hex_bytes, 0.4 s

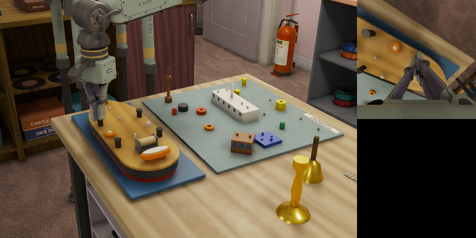R -198 498 1002, 0 100 -1, -85 0 52, 0. Base. Camera 587, 0 46 89, 100 0 0

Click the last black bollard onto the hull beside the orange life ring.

800805862800800800FFF800800800
